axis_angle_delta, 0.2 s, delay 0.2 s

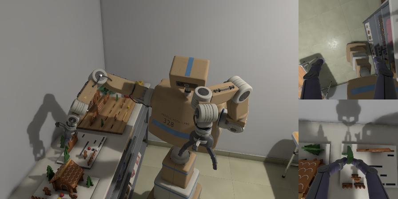R 408 -587 152, 8 -35 -93, -96 -29 2, 1, tips 0 -8 145, 0 9 146. L 398 187 400, 0 0 -100, 0 -100 0, 126, tips 0 75 146, 0 -74 147. Base. Camera 1103 314 1094, -76 -39 -51, -47 88 3

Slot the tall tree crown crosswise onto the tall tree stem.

right position: 0.0 0.0 -0.8; rotation: -0.80 0.59 0.01 0.6; gripper: 0.0; thumb: 0.0 1.1 -0.6; index: 0.0 -1.7 -0.8
left position: 0.0 0.0 0.0
